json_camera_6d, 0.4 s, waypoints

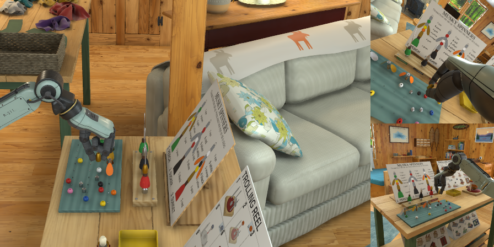R -250 91 1702, -6 86 50, 100 1 9, 3, tips 19 40 149, 21 71 150, 8 53 80, -13 50 72. Camera 1865, 5 -89 -45
{"arm": {"position": [-0.250, 0.091, 1.702], "rotation": [-0.074, -0.505, 0.860, 0.996, 0.011, 0.092], "gripper": 0.003, "thumb": [0.019, 0.040, 0.149], "index": [0.021, 0.071, 0.150], "middle": [0.008, 0.053, 0.080], "ring": [-0.013, 0.050, 0.072]}}

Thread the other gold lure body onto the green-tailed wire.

{"arm": {"position": [-0.168, -0.013, 1.769], "rotation": [-0.074, -0.511, 0.856, 0.996, 0.008, 0.091], "gripper": 0.000, "thumb": [0.020, 0.047, 0.147], "index": [0.022, 0.065, 0.148], "middle": [0.008, 0.053, 0.080], "ring": [-0.013, 0.049, 0.072]}}
